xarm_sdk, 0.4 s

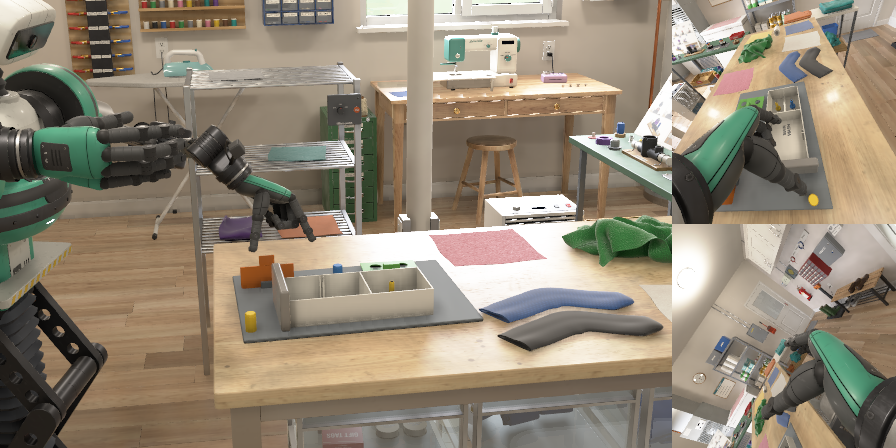R 393 -343 490, 67 74 7, 74 -67 -5, 96, tips 15 -12 123, 21 106 124, 4 106 125, -13 107 122, -28 104 102. L 472 142 171, 20 -33 -92, -85 -53 1, 72, tips 15 12 123, 16 -105 124, 6 -43 74, -10 -40 66, -22 -39 60. Base. Camera 735 -1391 713, -10 94 -31, 99 10 -2
right.set_servo_cartesian([392.9, -343.4, 490.1, -38.4, -85.2, -93.5])
right.set_gripper_position(850)
right.move_thumb(15.0, -12.0, 123.1)
right.move_index(21.1, 105.6, 124.2)
right.move_middle(4.0, 106.3, 125.3)
right.move_ring(-12.5, 106.7, 121.6)
right.move_little(-28.1, 104.4, 102.2)
left.set_servo_cartesian([471.8, 142.1, 170.7, 179.7, -22.5, -58.2])
left.set_gripper_position(635)
left.move_thumb(15.1, 12.3, 123.0)
left.move_index(15.6, -105.5, 123.8)
left.move_middle(6.0, -43.5, 74.2)
left.move_ring(-10.1, -40.5, 66.4)
left.move_little(-21.6, -39.0, 59.7)
base.move(0.0, 0.0, 0.0)

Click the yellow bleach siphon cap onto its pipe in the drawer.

right.set_servo_cartesian([393.0, -343.3, 490.1, -38.6, -85.2, -93.4])
left.set_servo_cartesian([463.5, 137.4, 164.5, 179.6, -22.3, -58.1])
left.set_gripper_position(585)
left.move_thumb(15.1, 6.3, 125.0)
left.move_index(14.6, -99.5, 125.8)
left.move_middle(6.0, -43.5, 74.1)
left.move_ring(-10.2, -40.0, 65.9)
left.move_little(-20.8, -39.5, 59.3)
